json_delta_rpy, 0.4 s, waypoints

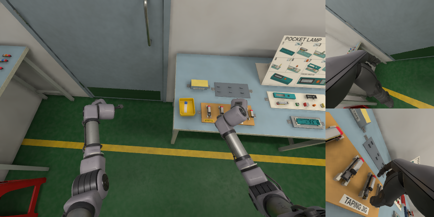R 415 -529 875, -18 -49 -85, 89 -45 7, 39, tips 15 9 124, 24 83 126, 5 43 74, -11 40 66, -27 38 59. L 663 219 833, 3 20 -98, -93 -34 -10, 96, tips 15 12 123, 26 -105 124, 5 -106 125, -16 -106 122, -40 -102 103. Base. Camera 218 -18 1644, 40 -12 -91, -29 -96 0

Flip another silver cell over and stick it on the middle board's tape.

{"right": {"position": {"x": -25.1, "y": 5.9, "z": -3.0}, "rotation": {"roll": 24.7, "pitch": -9.0, "yaw": -2.3}, "grip": 0.40, "thumb": {"thumb_x": -0.1, "thumb_y": 0.3, "thumb_z": 0.0}, "index": {"index_x": 0.2, "index_y": 0.1, "index_z": 0.0}, "middle": {"middle_x": 0.0, "middle_y": 0.0, "middle_z": 0.1}, "ring": {"ring_x": 0.0, "ring_y": 0.0, "ring_z": 0.1}, "little": {"little_x": 0.0, "little_y": 0.0, "little_z": 0.1}}, "left": {"position": {"x": 0.0, "y": 0.2, "z": 0.0}}, "base": {"forward": 0.0, "left": -0.1, "turn_left": 0.0}}
